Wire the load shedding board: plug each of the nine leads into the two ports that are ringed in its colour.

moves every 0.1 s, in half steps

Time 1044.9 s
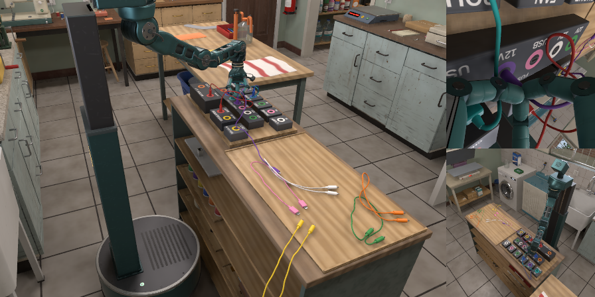C532 R519688652501568427498427432000t500495633i509505637m491505637e474633633

R500498500t500492501i499500495m501500495
R501496498t500486503i508504499m492504499
R500494500t500485505i510506500m491505500
R500492500t500487504i510506502m490506502
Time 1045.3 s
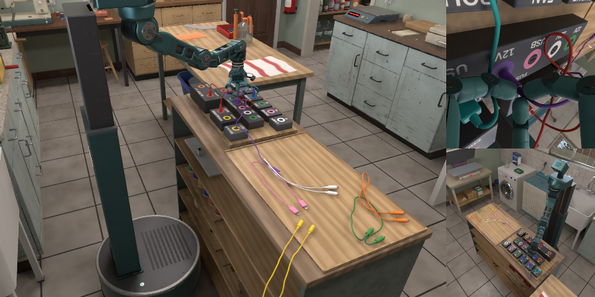C532 R519687652501568427498427432015t500484635i513508635m486508635e474633632

R500492500t500491502i505503501m495503501
R499488502t500494501i501501500m499501500
R500482506
R499470513t500499500
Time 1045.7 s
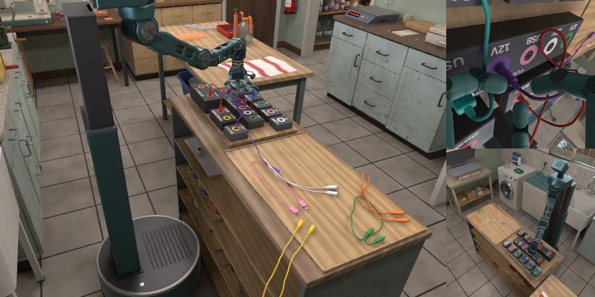C532 R519684652501568427498427432028t500475637i518511636m482511636e475632633

R498456516t500501500
R499440525t500503499
R499436530t500504499
R499456519
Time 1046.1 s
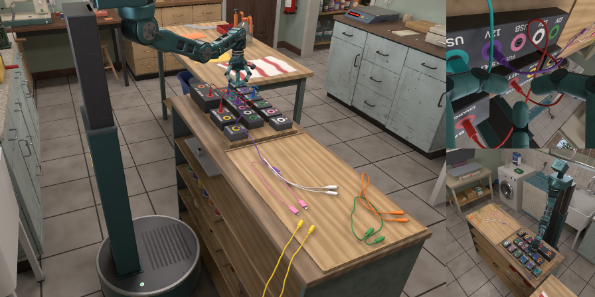C532 R519672657501568427498427432026t500477637i518511636m482510636e476625637

Rt500502500
hold
Rt500501500
R500500500
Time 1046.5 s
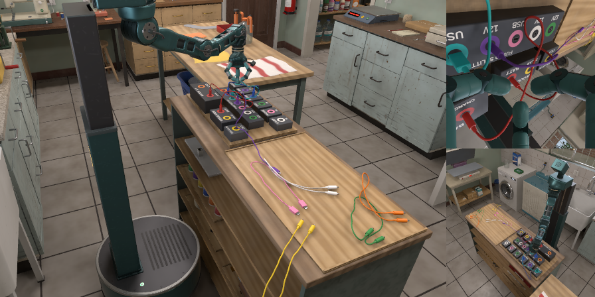C532 R519670658501568427498427432025t500479637i518511636m482510636e476624638

hold
R500496500
R500484500e500482500
R500466500e500464500
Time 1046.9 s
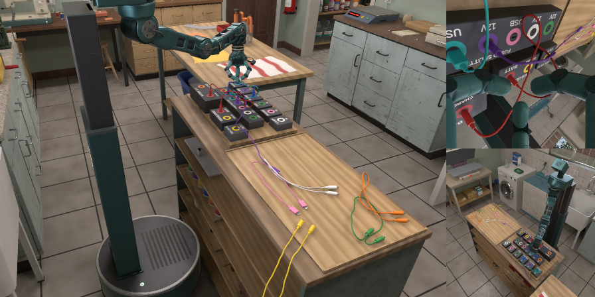C532 R519667658501568427498427432025t500480637i518510636m482510636e476622638

R500454500e500456500
R500450500e500458500
R500454500e500460500
R500464500e500462500
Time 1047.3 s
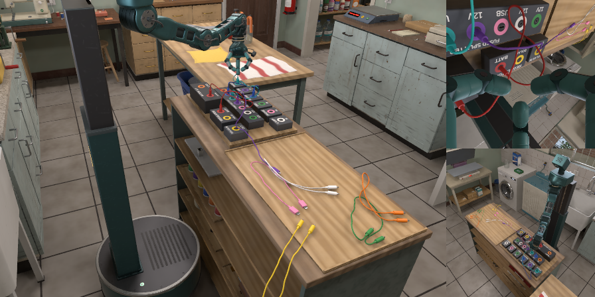C532 R519657658501568427498427432025t500480637i518511636m482510636e476613638

R500478500e498466499
hold
hold
hold
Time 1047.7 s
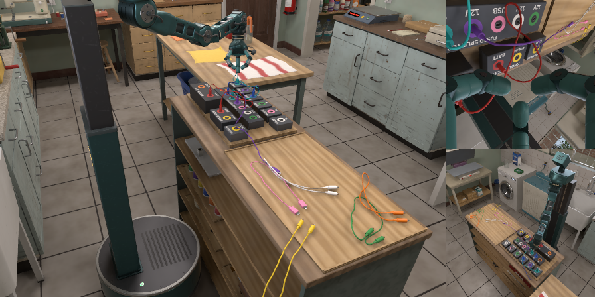C532 R519656658501568427498427432025t500480637i518510636m482510636e476609638

hold
hold
B497500500
B488500500
B474500500
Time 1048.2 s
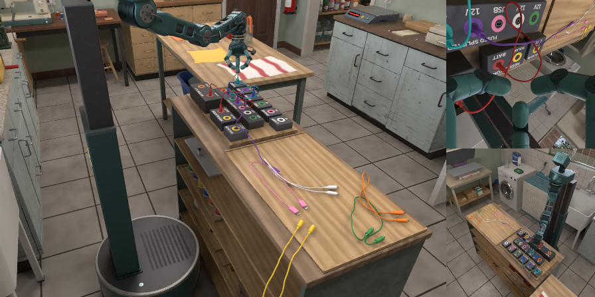C532 R518656658501568427498427432025t500480637i518511636m482510636e474609637

R493496495 B461500500
B450500500
B443500500
B440500500
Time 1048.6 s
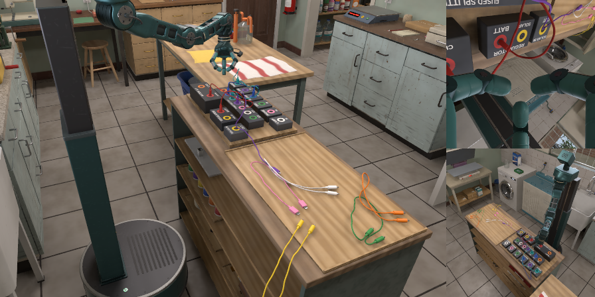C532 R499655649501568427498427432025t500480637i518511636m482510636e455609629

B440500499
B445500499
B454500500
B464500500
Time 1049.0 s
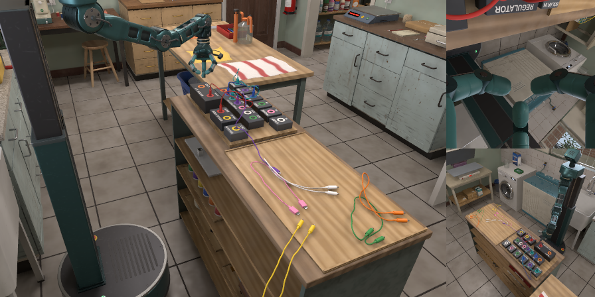C532 R476655639501568427498427432025t500480637i518510636m482510636e433609619

B477500500
B490500499
B499500494
B502500484
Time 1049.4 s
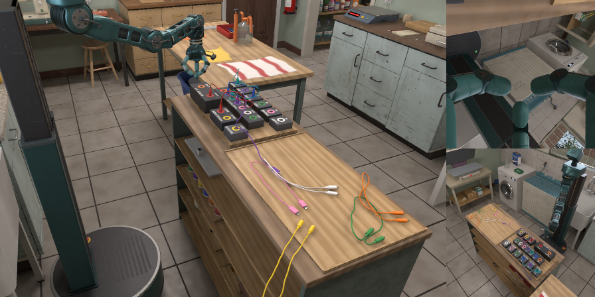C532 R471655636501568427497427432025t500480637i518510636m482510636e428609616

B502500472
B502500462
R498496495 B502500452
R499498496 B502500443
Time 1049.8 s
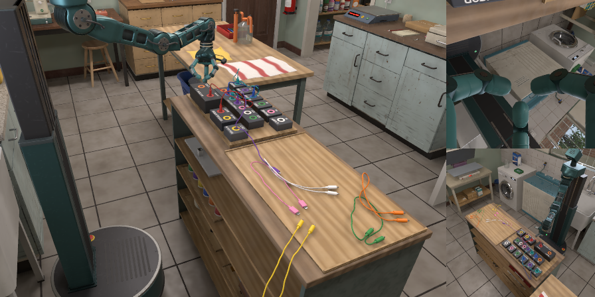C532 R481655623493568427490427433025t500480637i518510636m482510636e436609608

B503500435
R504502499 B504500430
B504500426
R500500498 B503500424
